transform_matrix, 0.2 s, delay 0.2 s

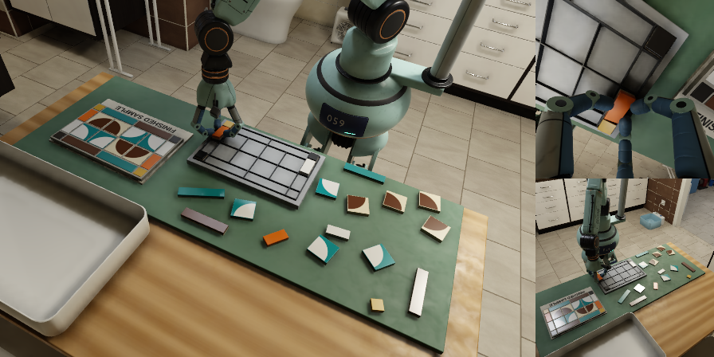R 378 -247 881, 7 8 -99, -2 -100 -8, 23, tips 0 -25 132, 14 9 131, -15 9 132. Base. Camera 1032 128 1516, -65 -23 -72, -42 90 9
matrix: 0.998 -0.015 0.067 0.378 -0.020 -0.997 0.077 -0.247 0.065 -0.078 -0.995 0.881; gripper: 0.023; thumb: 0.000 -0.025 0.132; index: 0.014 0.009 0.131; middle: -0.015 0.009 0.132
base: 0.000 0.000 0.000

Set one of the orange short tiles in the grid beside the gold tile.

matrix: 1.000 -0.019 0.004 0.375 -0.019 -0.999 0.035 -0.249 0.003 -0.035 -0.999 0.879; gripper: 0.008; thumb: 0.000 -0.017 0.128; index: 0.014 0.004 0.129; middle: -0.015 0.004 0.130
